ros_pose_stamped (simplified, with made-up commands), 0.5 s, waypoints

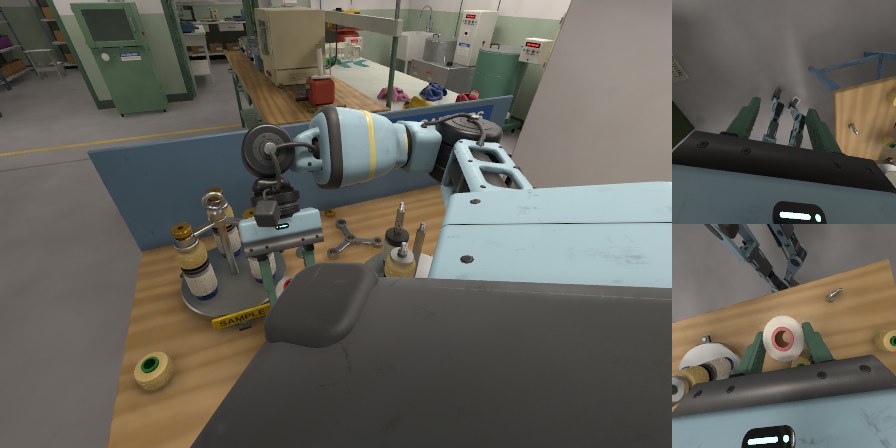R 300 -317 220, -33 37 -87, 73 68 1, 50. L 398 253 317, 0 1 -100, 31 -95 0, 64. Base. Head -66 38. Camera 123 -79 577, 32 -72 -61, -91 -41 0
right_pose: {position: {x: 0.3003, y: -0.3170, z: 0.2203}, orientation: {x: -0.385, y: -0.886, z: -0.106, w: 0.234}}
right_gripper: {position: 0.0497}
left_pose: {position: {x: 0.3978, y: 0.2528, z: 0.3168}, orientation: {x: -0.988, y: -0.156, z: -0.001, w: 0.003}}
left_gripper: {position: 0.0636}
base: {forward: 0.0000, left: 0.0000, turn_left: 0.000}
head: {pan: -1.149, tilt: 0.660}

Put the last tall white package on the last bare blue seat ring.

right_pose: {position: {x: 0.1896, y: -0.4595, z: 0.2908}, orientation: {x: -0.559, y: -0.787, z: -0.152, w: 0.211}}
right_gripper: {position: 0.0480}
left_pose: {position: {x: 0.3978, y: 0.2529, z: 0.3168}, orientation: {x: -0.988, y: -0.156, z: -0.001, w: 0.003}}
base: {forward: 0.0000, left: 0.0001, turn_left: 0.000}
